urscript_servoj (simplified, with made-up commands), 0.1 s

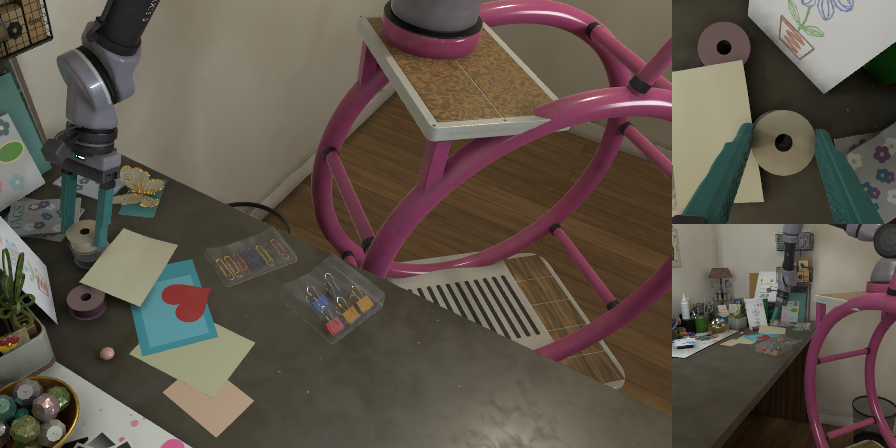R joints -31 63 -22 96 76 34 65, 842 119 803, 21 27 -94, 78 -63 0, 51. Camera 723 881 1498, -26 -69 -67, -96 27 10
servoj([-0.5336, 1.1002, -0.3855, 1.6800, 1.3303, 0.5862, 1.1292])
rq_move(93)

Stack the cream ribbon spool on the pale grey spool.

servoj([-0.5304, 1.1055, -0.3830, 1.6768, 1.3347, 0.5846, 1.1244])
rq_move(111)
